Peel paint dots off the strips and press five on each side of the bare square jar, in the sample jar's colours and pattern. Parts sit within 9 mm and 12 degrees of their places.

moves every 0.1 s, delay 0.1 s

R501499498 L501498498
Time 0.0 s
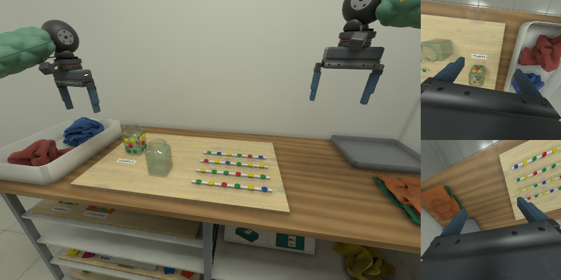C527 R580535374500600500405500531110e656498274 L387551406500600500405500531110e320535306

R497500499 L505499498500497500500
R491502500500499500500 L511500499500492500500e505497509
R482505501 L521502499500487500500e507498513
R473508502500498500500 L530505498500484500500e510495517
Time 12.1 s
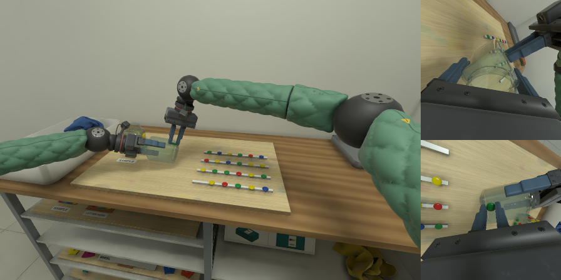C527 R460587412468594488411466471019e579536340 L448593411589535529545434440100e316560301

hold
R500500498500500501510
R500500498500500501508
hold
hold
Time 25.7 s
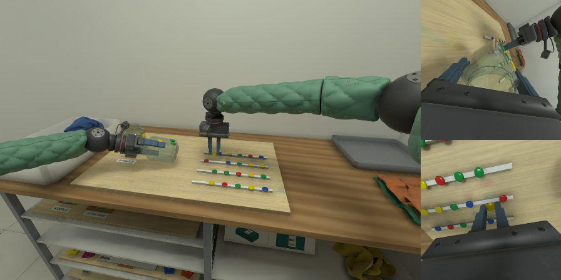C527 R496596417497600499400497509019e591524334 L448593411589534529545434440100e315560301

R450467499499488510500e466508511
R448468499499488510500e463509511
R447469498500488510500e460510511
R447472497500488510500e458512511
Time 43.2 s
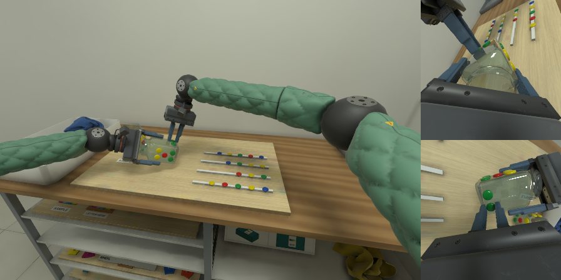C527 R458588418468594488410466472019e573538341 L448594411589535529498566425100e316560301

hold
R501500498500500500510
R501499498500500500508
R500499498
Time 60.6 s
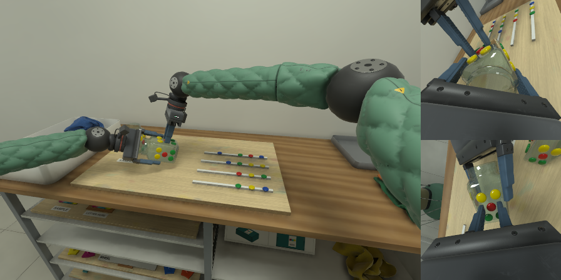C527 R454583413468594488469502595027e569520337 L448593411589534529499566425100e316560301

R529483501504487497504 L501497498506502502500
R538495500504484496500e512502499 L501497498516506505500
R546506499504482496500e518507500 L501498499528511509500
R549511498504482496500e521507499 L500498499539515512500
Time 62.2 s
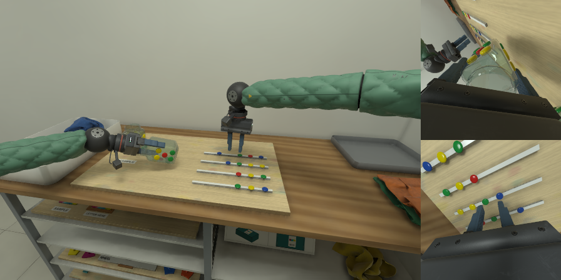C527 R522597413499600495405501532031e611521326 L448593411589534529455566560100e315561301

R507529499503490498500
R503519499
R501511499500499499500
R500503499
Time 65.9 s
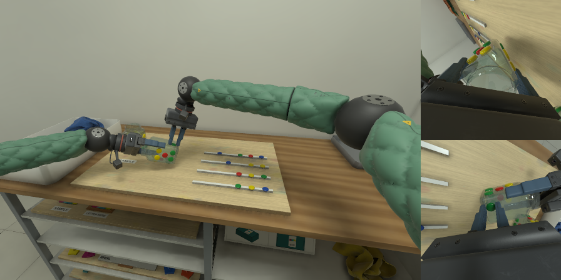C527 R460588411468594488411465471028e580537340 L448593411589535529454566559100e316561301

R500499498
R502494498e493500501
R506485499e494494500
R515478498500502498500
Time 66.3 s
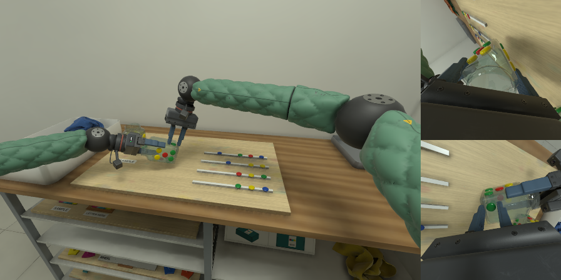C527 R461585411467594488411465471027e580535340 L448593411589534529455567560100e316561301

R526478494501506496500
R538486487501509494504
R547499478501510492500
R551508472500510491500e538487485
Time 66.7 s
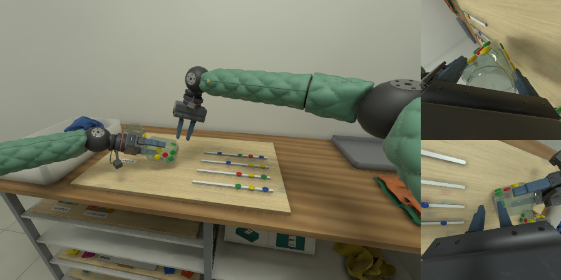C527 R475581407474596493406473480031e592527335 L448593411589534529455567560100e316561301

R550512469500510492500e538488484
R548512469501510492500e536489483
R550513467501510491500e535489482
R549512468500510491500e532490482
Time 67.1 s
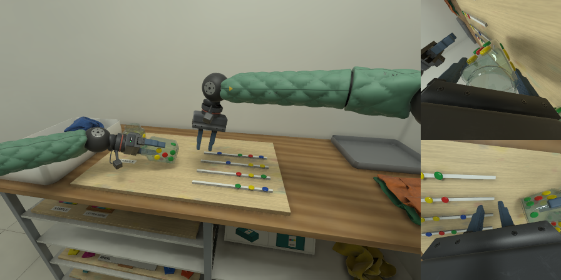C527 R495586394485599497401485494031e609520326 L448593411589534529455567559100e315561301

R549512468500510492500e531491481
R548518469500510492500e528494482
R544527471500510492500e523498486
R534535478500510492500
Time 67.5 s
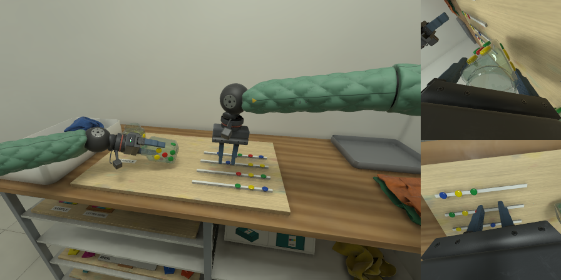C527 R512593383494600499400494507031e620516319 L448593411589534529455567560100e315561301

R521541486501509492500
R510537493500506494500
R504526497
R502513498
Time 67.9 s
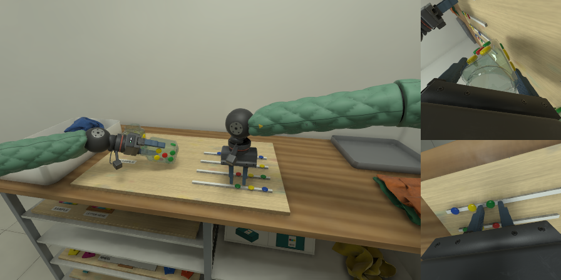C527 R519609379503600499402503517031e624518318 L448593412589534529455567559100e315561301

hold
R501500498
hold
hold
R500500499500500500469
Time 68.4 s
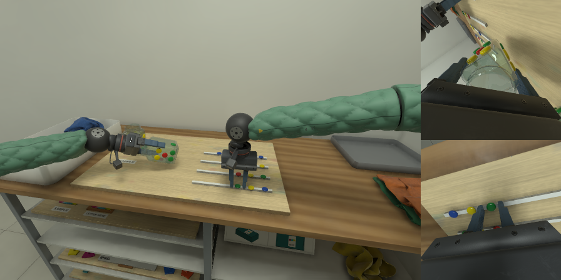C527 R520611379503600499402503518031e624520319 L448593412589534529455567559100e315561301

hold
hold
hold
hold
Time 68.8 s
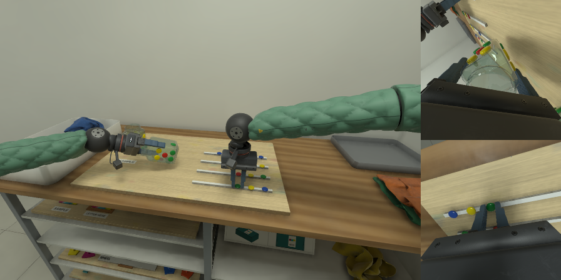C527 R519611379503600499402503518019e624520319 L448593412589534529455567559100e315561301

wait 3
R500490499e495497502
R497479501500498501500e494493501
R487466508500495503500
R475463516500492506500
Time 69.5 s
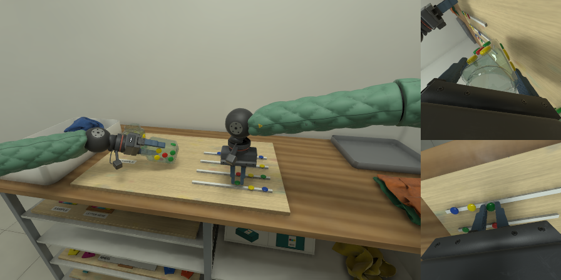C527 R518606379502600499401502516019e623518318 L448593412589534529455567559100e315561301

R464468525499491508500
R457476530499490509500e467514523
R454482532499490509500e462516525
R453482532500490509500e459517525
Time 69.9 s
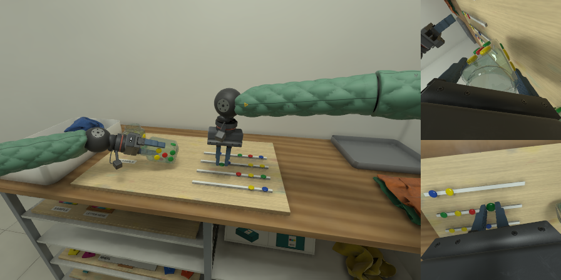C527 R503594390492600497400492503019e615519323 L448593412589535529455567559100e315561301

R454482531500490509500
R453482532500489509500
R453482532500489508500
R453483531500490508500e448519521
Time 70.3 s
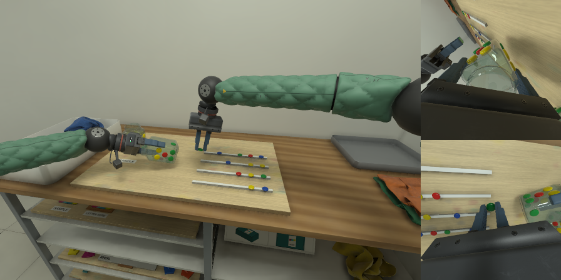C527 R482587405479598493403479486019e596527334 L448593411589534529455567559100e315561301

R451484530500490509500e445519519
R453488527500490509500
R461499519501492507500
R471509511501494506500
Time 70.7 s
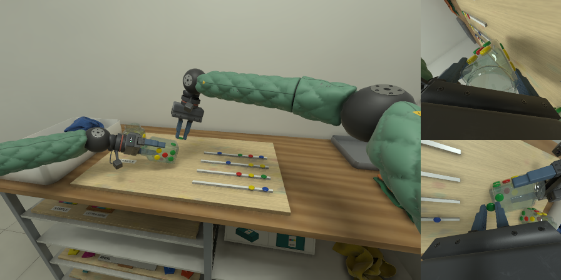C527 R465582416470595489408469475019e581531339 L448593411589534529455567559100e316561301

R483513503
R493511499
R498506498500500500500
R500501498
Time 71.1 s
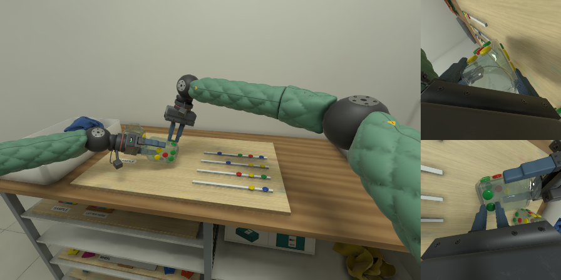C527 R458588418467594488411465471019e573538341 L448593411589535529454566559100e316561301

L500496498501501499500
hold
hold
R501499499500500500510
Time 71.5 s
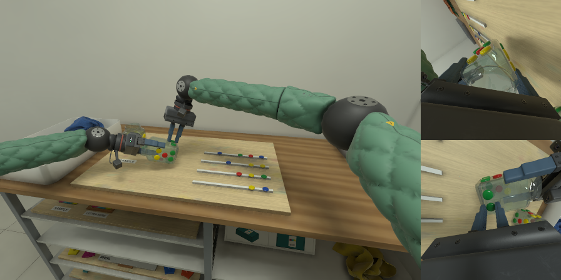C527 R458588418467594488411465471019e573538341 L448593411589535529455566560100e316561301

R501499498500500500508
R501499498
hold
R502498499
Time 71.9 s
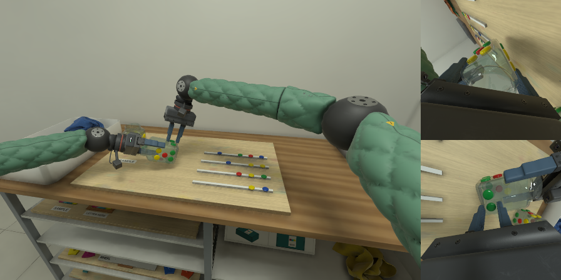C527 R458588418467594488411465471027e573538341 L448593411589535529455566560100e316561301

R505491499
R511484499500501499500
R526484496501504497500
R540493490501507495504e525488494
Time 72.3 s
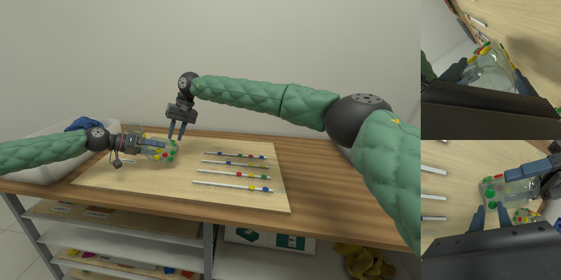C527 R463584418469594489410467473027e577535340 L448593411589534529455566560100e316561301

R551504485501509493500
R555510483501510492500
R555515482500510492500
R557517481500510491500e537495487
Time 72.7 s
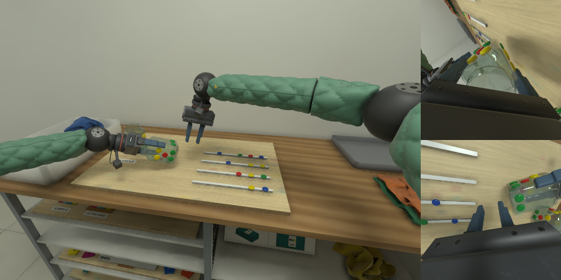C527 R481587412476597494404476483031e590530336 L448593411589534529455566560100e315561301

R555517480500510491500e533492486
R554516480501510492500e533493485
R555517480501510492500e533495484
R556517480501510492500e531496484 L501497499
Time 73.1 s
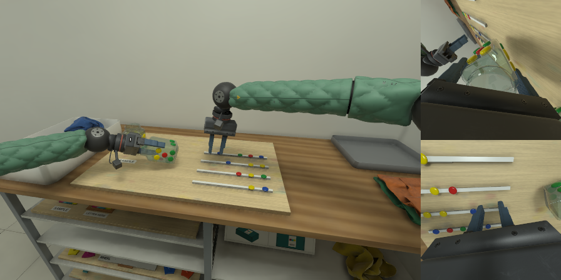C527 R503594405487599497401487497031e608526329 L448593411589534529455566560100e315561301

R556518480500510491500e528497484
R553518480500510492500e525498485
R548520482500509492500
R541523484500508493500
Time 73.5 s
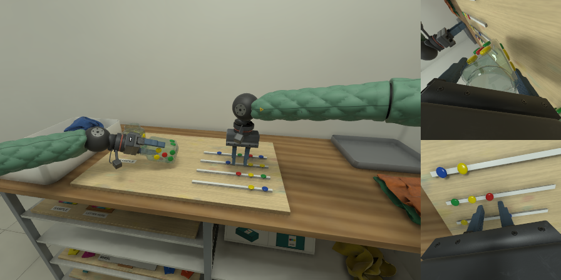C527 R525602397498600499401498512031e622522320 L448593411589534529455566560100e315561301

R525522490
R510516496500502498500
R502508499
hold
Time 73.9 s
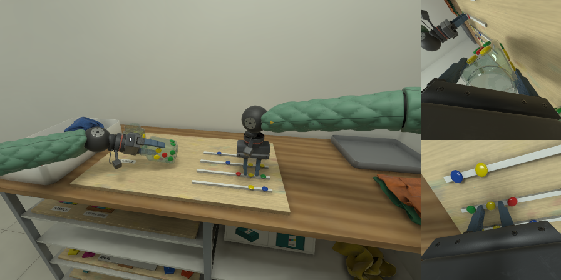C527 R534610394504600499402504518031e628524317 L447593412589534529455566560100e315561301

hold
R501500499500500500469
hold
hold
hold
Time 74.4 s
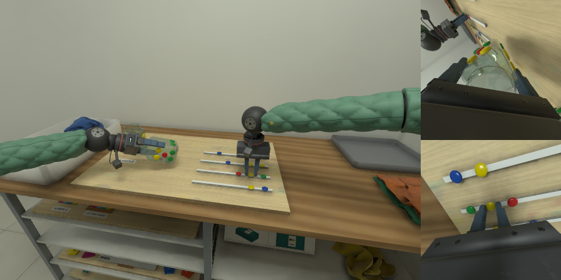C527 R534610394503600499402503518020e628524317 L448593412589534529455566560100e315561301

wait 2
R500490499
R496479499500499501500
R483466502500496503500e488491505
R469462504500493506500e481493510
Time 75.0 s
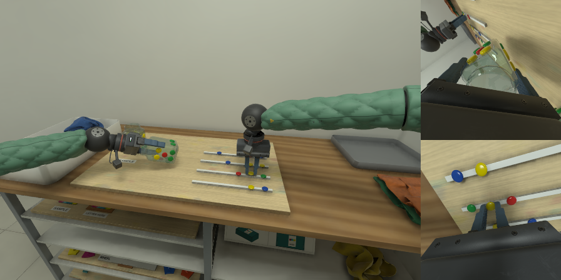C527 R533607394503600499402503517019e628523317 L448593411589535529455566560100e315561301

R455467507500491507500e472499517
R446476509499491507500e465507523
R443482510499491507500e461510525
R443482509500491508500e461511524
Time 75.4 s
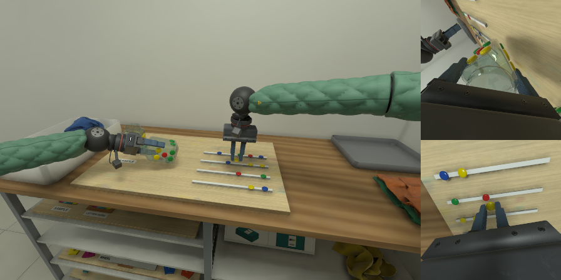C527 R517595398495600498400495506019e619520322 L447593412589534529455566560100e315561301

R443482509500491508500e460512523
R442482508500491508500e457513523
R443482509500491508500e455513522
R442482509500491508500e454514520
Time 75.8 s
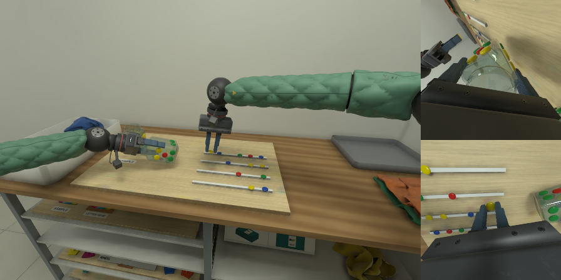C527 R493588402485599496401485494019e604523330 L448593411589534529455566560100e315561301

R444483509500492508500e452514519
R444483508500492507500
R443482508500491507500
R446484506500491507500
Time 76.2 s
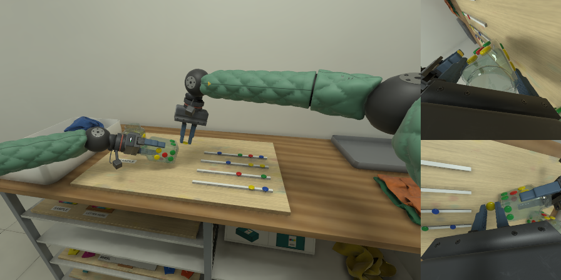C527 R467581406475596492406474480019e582527337 L448593411589534529455566560100e316561301

R454496503499493507500
R468508501500495505500
R482512499500497503500e479517506
R493510498e486511504
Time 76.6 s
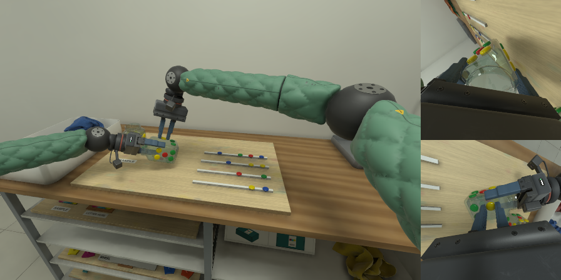C527 R451580408468594488410466472019e572532340 L448593411589534529455566560100e316561301

R498505497e491507502
hold
hold
hold
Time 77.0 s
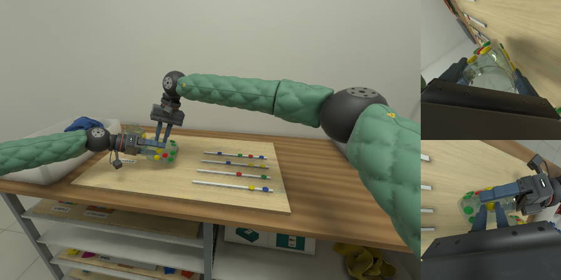C527 R449583408468594488411466471019e571533341 L448593411589535529455566560100e316561301

R500500498500500501510
R500500498500500501508
hold
hold
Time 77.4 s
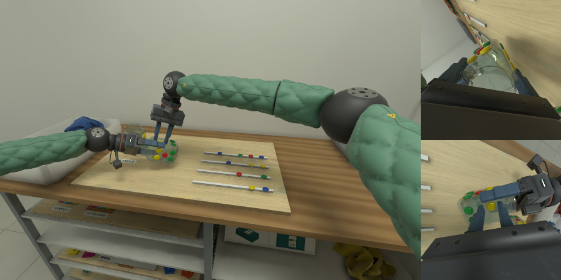C527 R449583408467594488411465471030e571533341 L448593411589535529455566560100e316561301

R500498498
R503490499
R510482500500501499500
R525480502501503497500
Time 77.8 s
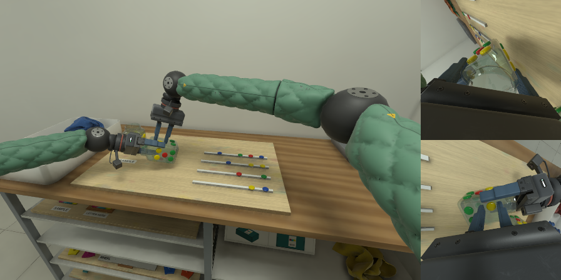C527 R449582408467594488411465471027e571533341 L448593411589534529455566560100e316561301

R539485503501506495504
R551497503501508494500
R556509502500509493500e529495493
R559517501500509493500
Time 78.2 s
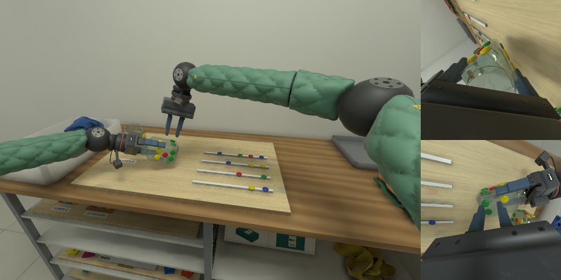C527 R462577409472596492407471478031e580528338 L448593411589534529455566560100e316561301

R557518500501508493500
R557519500501508493500
R557519500500509492500e527501491
R558520500500509492500e525500491
